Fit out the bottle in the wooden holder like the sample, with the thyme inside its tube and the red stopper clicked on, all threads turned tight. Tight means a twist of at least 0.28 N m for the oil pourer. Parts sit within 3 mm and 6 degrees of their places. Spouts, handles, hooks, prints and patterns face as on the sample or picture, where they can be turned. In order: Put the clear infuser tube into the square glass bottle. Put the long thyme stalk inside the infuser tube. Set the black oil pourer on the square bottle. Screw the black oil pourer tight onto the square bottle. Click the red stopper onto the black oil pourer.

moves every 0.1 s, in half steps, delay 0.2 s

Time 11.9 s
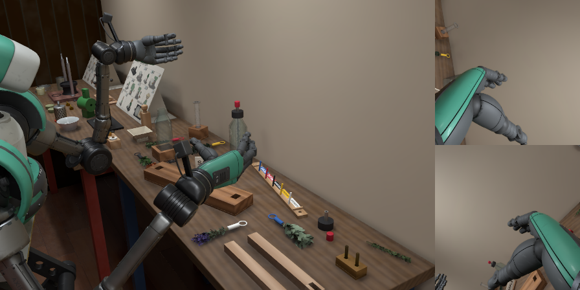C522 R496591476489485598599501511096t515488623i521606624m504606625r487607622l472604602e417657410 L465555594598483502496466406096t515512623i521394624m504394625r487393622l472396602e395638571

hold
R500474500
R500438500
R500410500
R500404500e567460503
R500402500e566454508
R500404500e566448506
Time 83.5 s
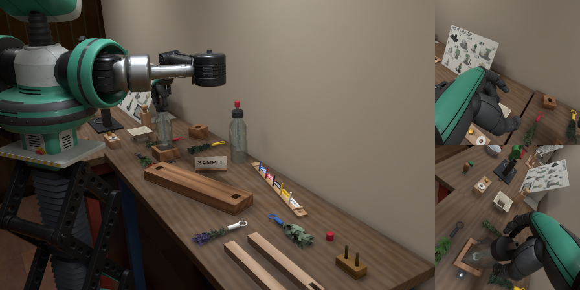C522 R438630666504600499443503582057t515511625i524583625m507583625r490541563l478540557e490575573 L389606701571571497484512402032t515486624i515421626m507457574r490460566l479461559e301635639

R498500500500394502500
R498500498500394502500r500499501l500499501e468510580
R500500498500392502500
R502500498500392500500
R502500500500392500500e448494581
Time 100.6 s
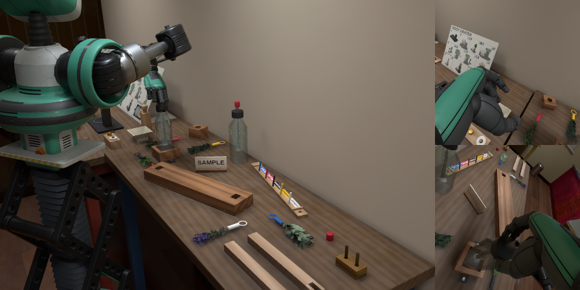C522 R438629666500600499540499408039t515519624i524573626m506573625r490541562l479540556e460561618 L389606701571571497484512402032t515486624i515421626m507457574r490460566l479461559e301635639

R500500500500496500500t500498500i500502500m500502500
R500500500500496500500t500498500i500503500m500503500e506512497
R502500500500496500500t500495500i500506500m500506500e508516497
Rt500494500i500507500m500508500r500500502l500500502e506512497
R500498500500498500500m500506500
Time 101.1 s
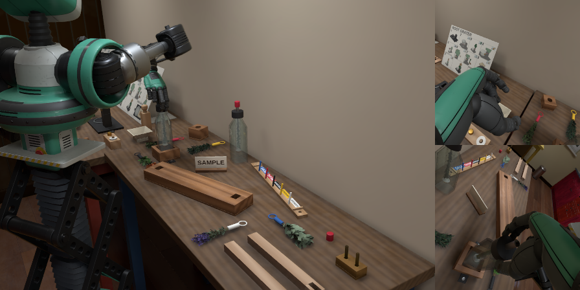C522 R438629666500600499543499410044t514516625i524576626m506575625r491540562l478539557e461561617 L389606701571571497484512402032t515486624i515421626m507457574r490460566l479461559e301635639

hold
Rt501499500r500500502l501500501
hold
Rl500500501
R500500498t500505500i500495500m500495500
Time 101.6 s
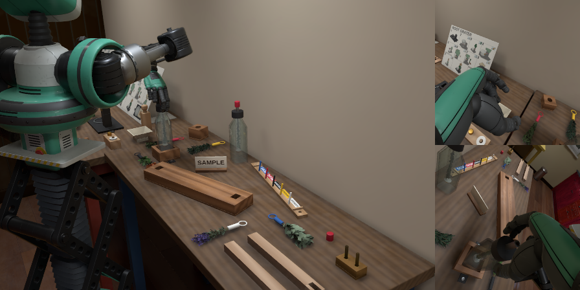C522 R438629666500600499544499410057t515511625i524582626m506583625r491540565l479539559e461563617 L389606701571571497484512402032t515486624i515421626m507457574r490460566l479461559e301635639

R500498498500502500500
R500498498500504500500i500495500m500495500e498490500
R498498498500504500500t500504500i500495500m500495500e494480501
R498498498500504500500t500504500i500494500m500495500
R500498500500504500500t500504500i500494500m500495500
R502500500500504500500t500504500i500494500m500495500
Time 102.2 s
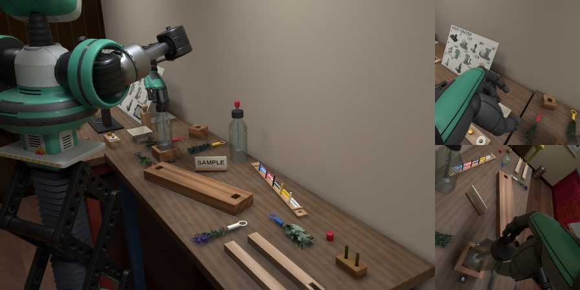C522 R438629665500600499542499409046t515516625i524577626m506577625r491540566l478539559e461561617 L389607701571571497484512402032t515486624i515421626m507457574r490460566l479461559e302635639

R500500500500504500500t500499500i500499500m500495500
R500500500500504500500m500498500
R500502500500504500500t501506499i499496499m500499499r500500499l501500499
Rr500500498l501500498
R500502500t501507499r500500497
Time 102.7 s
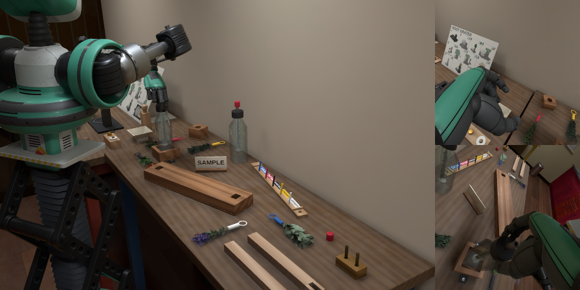C522 R438629665500600499539499408041t515516625i524572626m506571626r491540566l478539559e461561617 L389606701571571497484512402032t515486624i515421626m507457574r490460566l479461559e302635639

Rl500500497
Rm500498500r499501498
Rr499501498
R500502500500524500500
R500502498500566500500e508512497
R500502498500598500500
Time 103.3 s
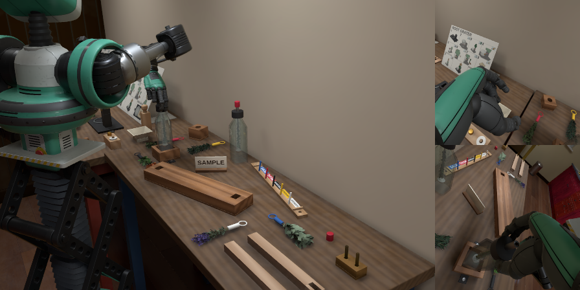C522 R438629665500600499538499408039t514517624i524572626m506571625r490540562l479540556e461561617 L389606701571571497484512402032t515486624i515421626m507457574r490460566l479461559e302635639

R500502500500608500500
R500502500500610500500e540514469
R500500500500612500500
R500500498500612500500e556500446
R500502498500610500500
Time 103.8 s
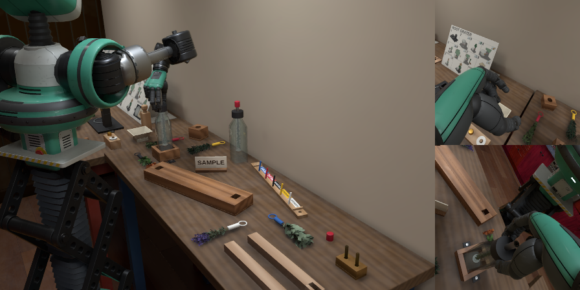C522 R438630665500600499462499408039t514517624i524571625m506571625r490541562l479539556e466565613 L389606701571571497484512402032t515486624i515421626m507457574r490460566l479461559e301635639

R500500500500610500500e559492424
R500500500500610500500
R500500500500612500500e551482411
R502500500500612500500
R500500498500608500500e529470418
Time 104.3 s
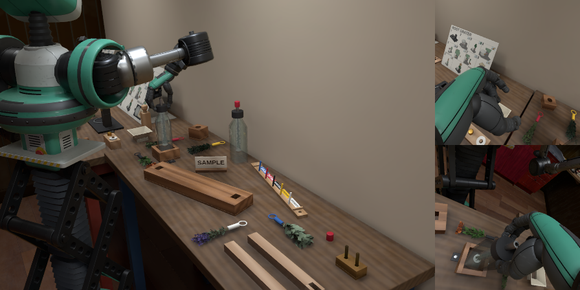C522 R437630666501600499402501481039t514517624i524571625m506571625r490541562l479539556e481564596 L389606701571571497484512402032t515486624i515421626m507457574r490460566l479461559e302635639

R500500498502602500500
R498500500502592500500e503446455
R496500501502576502500e488430478
R498500498500564500500t503506500r500501499l500501499
R498500498500560500500e470426505
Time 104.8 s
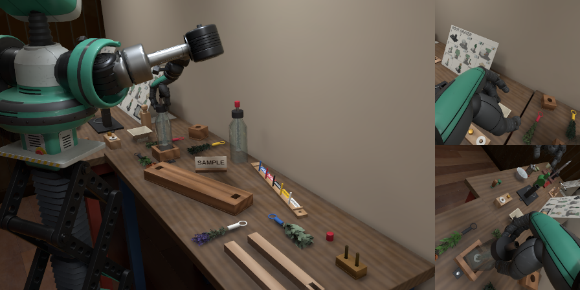C522 R438630666501600499426501568039t514517624i524571625m506571625r490541562l479539556e487555579 L389606701571571497484512402032t515486624i515421626m507457574r490460566l479461559e301635639

R498500498500558500500e473444508
R498500498500556498500e487476506
R498500498500554498500e505514503
R498500498500556500500e514534502
R498502498500566500500e516548512
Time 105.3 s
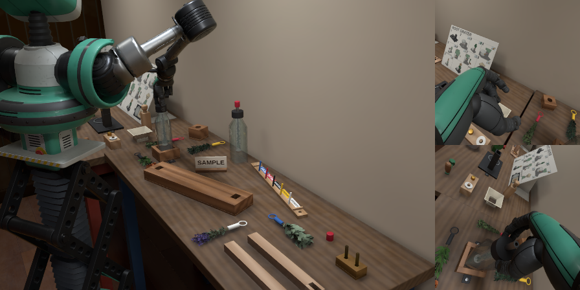C522 R438630666500600499472501596039t514517625i524571625m506571625r490541561l478540555e481540579 L389606701571571497484512402032t515486624i515421626m507457574r490460566l479461559e302635639

R500502498500586498500e507548533
R498500500500602498500
R498500500500610498500
R496500501500590498500e460496577
R496500501500550498500
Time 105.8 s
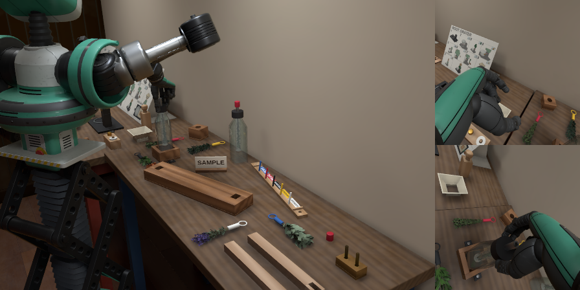C522 R438630666500600498539502592039t514518625i524572626m506572625r490541561l478540555e483550585 L389606700571571497484512402032t515486624i515421626m507457574r490460566l479461559e302635639

hold
hold
hold
R498500500500498500500t502503500i500498500m500499500
R498500500500496500500t500501500i500499500m500499500
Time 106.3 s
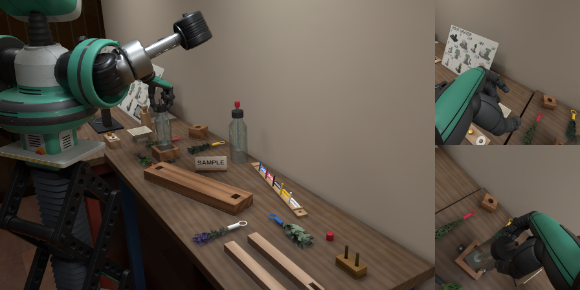C522 R438630666500600499573501568039t514518625i524572626m506572625r490541561l478540555e478549595 L389606701571571497484512402032t515486624i515421626m507457574r490460566l479461559e301635639

R498500500500494500500t500499500i500501500m500501500
R498500500500494500500t500498500i500502500m500502500
R498500500500496500500t500498500i500502500m500503500
R500500500500488500500t500497500i500503500m500503500
R500500500500454500500t500493500i500508500m500509500r500500502l500500501e520500462
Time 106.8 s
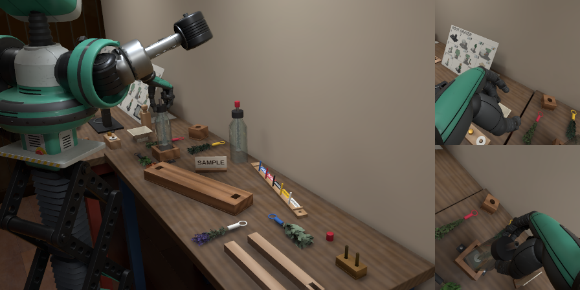C522 R438630666500600499570501571042t514516625i524573626m506573625r490541561l478540555e478549594 L389606701571571497484512402032t515486624i515421626m507457574r490460566l479461559e301635639

R500500500500418500500t501495500i500508500m500509500l500500502
R500498498500400502500m500506500e538512421
R501498496500396502500r500500502l500500502
R502498498502408502500r500500502e518504447
R500498502502420502500r500500502
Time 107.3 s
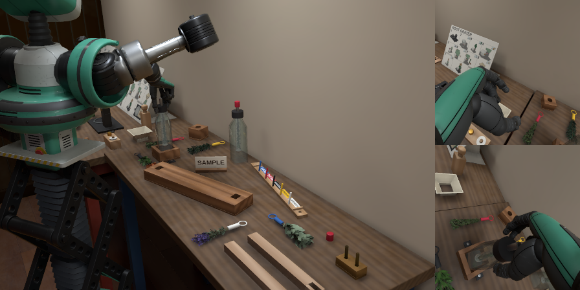C522 R437630666500600498528502596057t515510625i524582626m506583626r490541562l478540556e484551583 L389606701571571497484512402032t515486624i515421626m507457574r490460566l479461559e301635639

R498498502500428502500l501500501
R498498502502432502500t500501500r500499501e512534488
R500498502502432502500r500499501e515562495
R504500497500430500500l500499501e514576502
R504500497500420500500e505576517
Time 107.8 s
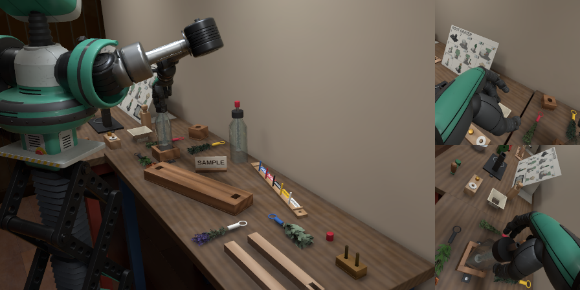C522 R437630666500600499457501590057t515510625i524582626m506583626r490541565l478540558e487554575 L389606701571571497484512402032t515486624i515421626m507457574r490460566l479461559e302635639

R502502498500408502500r500500501
R498498500500398502500
R496502499500394502500
R498500498500394502500e465514583
R500500498500394500500
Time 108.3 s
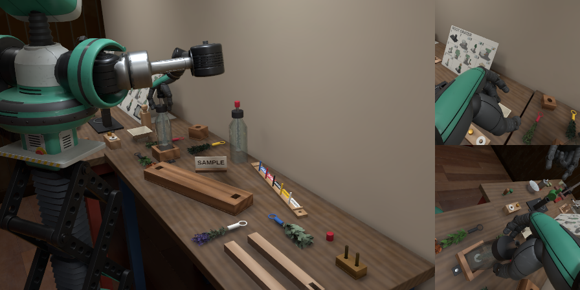C522 R438630666500600499407501536057t515511625i524583626m506583626r490540566l478539559e487570582 L389606701571571497484512402032t515486624i515421626m507457574r490460566l479461559e301635639

R500500500502394500500
R498500500502394500500e444492582
R500500498500394498500
R502498500500394498500e440484568
R502500500500394498500
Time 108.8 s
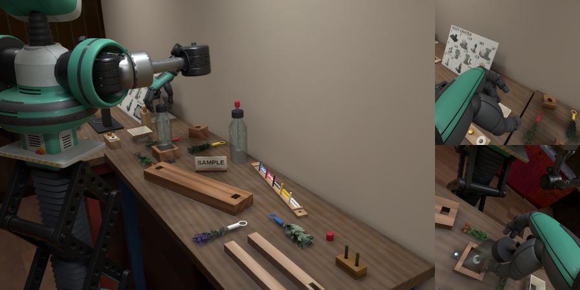C522 R437630665498600500416498445057t515511625i524583626m506583626r490540566l478539559e476572603 L389606701571571497484512402032t515486624i515421626m507457574r490460566l479461559e301635639

R502498502502394498500e452472542
R502500500502394498500e460462531
R502498502502396498500e465452524
R502498502502428498500
R502500500502468498500e491480506
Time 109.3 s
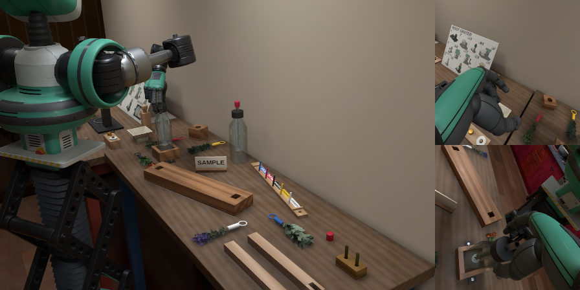C522 R438630665498600499496498400057t515511625i524583626m506583626r490540566l478539559e464567616 L389606701571571497484512402032t515486624i515421626m507457574r490460566l479461559e301635639

R502500500
hold
hold
hold
R500498500500502500500t500504500i500496500m500495500
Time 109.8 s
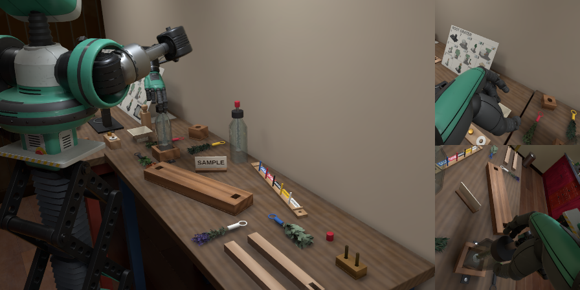C522 R438630665500600499529499404057t515511625i524583626m506583626r490540566l478539559e461562617 L389606701571571497484512402032t515486624i515421626m507457574r490460566l479461559e301635639

R500496500500504500500
R500496500500504500500t500504500i500496500m500495500
R500498500500504500500t500504500i500495500m500495500
R500498500500504500500t500504500i500495500m500495500
R500498500500504500500t500504500i500494500m500495500
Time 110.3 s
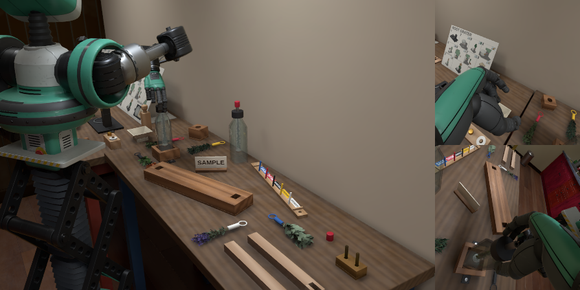C522 R438630665500600499526499404048t515515625i524579626m506578626r490540566l478539559e461562617 L389606701571571497484512402032t515486624i515421626m507457574r490460566l479461559e301635639

R500500500500504500500t500505500i500494500m500494500
R502500500500504500500t500500499i500494500m500494500
R502502500t500502499i500498499m500499499
R500504500500510500500t501506499i500498499m500499499r500500498l501500499
R498504500500544500500r500500497l501500498
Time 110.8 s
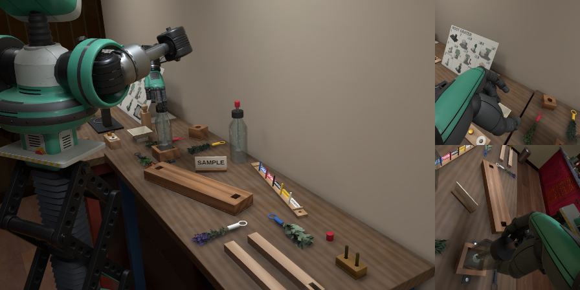C522 R438629665500600499523499403040t515516625i524571626m506571626r490540566l478539559e461562617 L389606701571571497484512402032t515486624i515421626m507457574r490460566l479461559e301635639

R498502500500582500500e517510489
R500502500500602498500r500500497l500500498
R500500500500606498500l500501498
R500500498500606500500i499497500r500501498e550508458
R500502498500606502500
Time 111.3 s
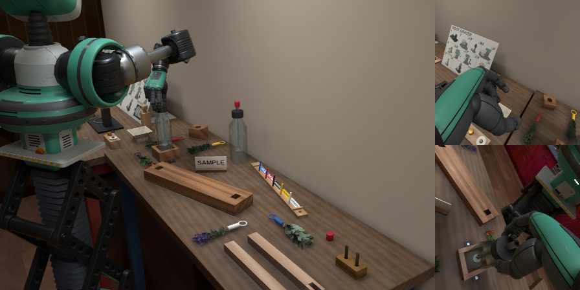C522 R438630666501600499465499406039t515518624i524572625m506572625r490540563l479540557e464564615 L389606701571571497484512402032t515486624i515421626m507457574r490460566l479461559e301635639

R500500500500606500500e558494432
R500500500500604500500
R500500500500604500500e552488421
R500500500502606500500
R500500500502606500500e541480414
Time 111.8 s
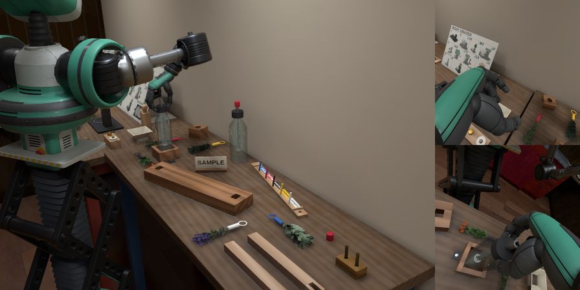C522 R438630666501600499404500473039t514518624i524572626m506572625r490541562l479540555e478565601 L389606701571571497484512402032t515486624i515421626m507457574r490460566l479461559e302635639

R500500500502604500500 Le498498500
R500500500502598500500e516458437
R498502500502592500500
R498498500502580500500
R498500500500568502500e484438490
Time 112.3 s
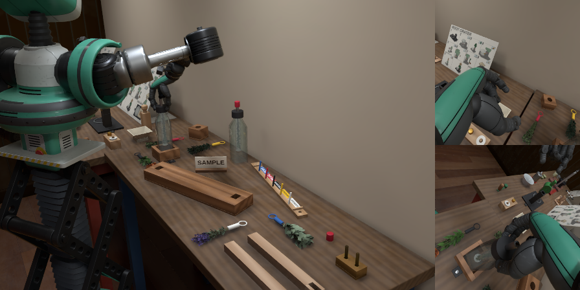C522 R438630666501600499420501560039t514518624i524572626m506572625r490541562l479540555e487559581 L389607700571571497484512402032t515486624i515421626m507457574r490460566l479461559e301635639

R498500500500560500500
R498500498500556498500e477446508
R498500498498558498500e494488503
R498502500500564500500t503505499r500500499e511528502
R500502502500568500500e517548505
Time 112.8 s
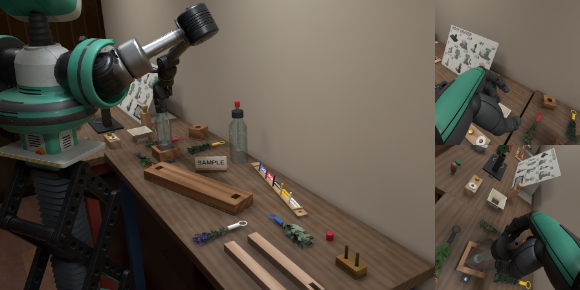C522 R438630666500600499467501594039t514518624i524572626m506572625r490541562l479540555e483543578 L389606701571571497484512402032t515486624i515421626m507457574r490460566l479461559e301635639

R502500502500578498500e513556520
R500500502500594498500
R498500502500604498500
R498500500500604498500e459494586
R498500500500576498500
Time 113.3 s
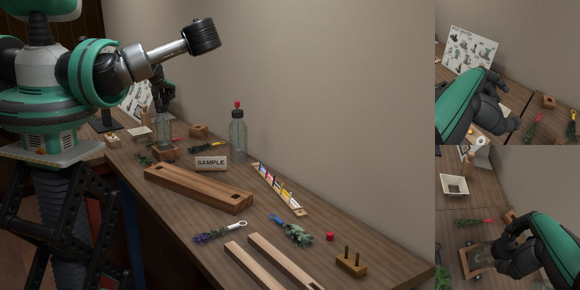C522 R438630666499600499537501593039t515518624i524572626m506572625r490541561l479540555e485552582 L389606700571571497484512402032t515486624i515421626m507457574r490460566l479461559e301635639

R498500500498536498500
R500500500
hold
hold
R498500500500498498500t502505500
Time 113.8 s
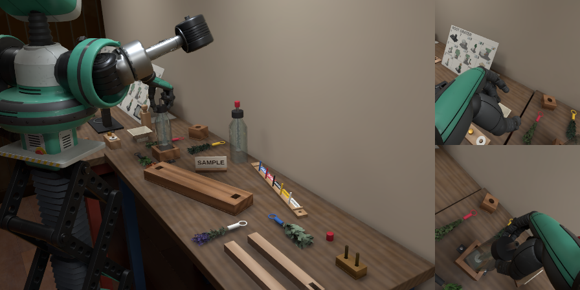C522 R438630666500600499573501569039t515518624i524572626m506572625r490541561l479540555e479552594 L389606701571571497484512402032t515486624i515421626m507457574r490460566l479461559e301635639

R498500500500496500500t501502500i500499500m500499500
R500500500500496500500t500499500i500501500m500501500
R500500500500496500500t500499500
R498500500498494500500t500498500i500502500m500502500
R498500500498488500500t500498500i500502500m500503500
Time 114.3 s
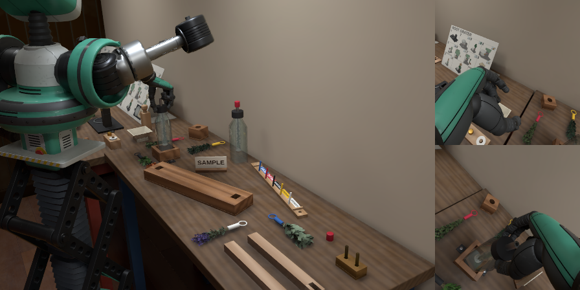C522 R438630666500600499571500570041t515517624i524573626m506572625r490541561l479540555e479552594 L389606701571571497484512402032t515486624i515421626m507457574r490460566l479461559e301635639

R498500500500454500500t500496500i500504500m500505500
R500500500500418500500t500493500i500509500m500510500r500500502l500500502e534502432
R502498498500398502500t500496500m500508500r500499503l500499503
R502498498502396502500
R502498500502408502500r500500502l500499502e518506448
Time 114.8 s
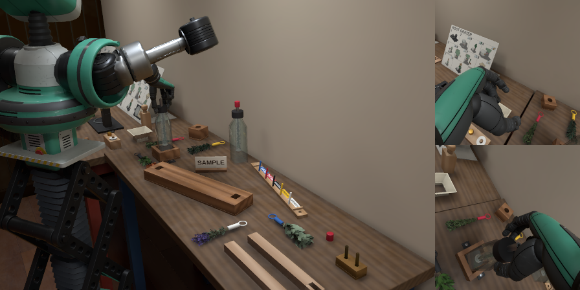C522 R438631666500600498537502593053t515511624i524580626m506580625r490541562l478540556e483552587 L389606701571571497484512402032t515486624i515421626m507457574r490460566l479461559e301635639

R500498500500420502500r500500502
R500498502500426502500r500500502l501500501
R500498502502428502500e510532488
R500498502502430502500e514562496
R502500498502426500500e511576504 Le498500500
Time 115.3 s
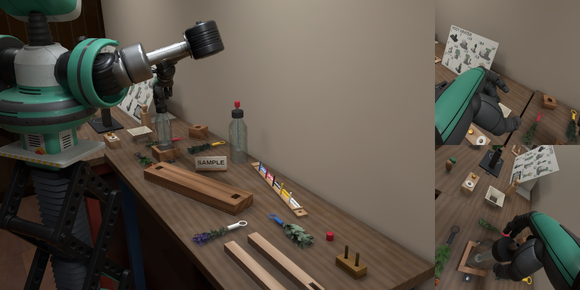C522 R437631666500600498461502592057t515511624i524583626m506583625r490540565l479539559e487554576 L389606701571571497484512402032t515486624i515421626m507457574r490460566l479461559e301635639

R502500498500416500500e502570522
R502502498500406502500
R498500498500398502500
R498500498500394502500
R498500498500394502500e463512585
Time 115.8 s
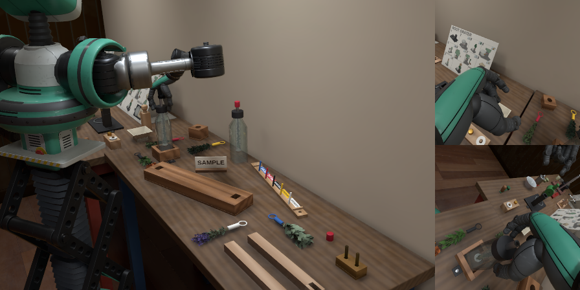C522 R438631666500600499409501542057t515511624i524583626m506583625r490540566l479539559e488570580 L389606701571571497484512402032t515486624i515421626m507457574r490460566l479461559e301635639

R500500500500394500500
R500500500502394500500e447498587
R500500498500394500500e444488578
R500498498500394498500
R500500500502394498500e442488566
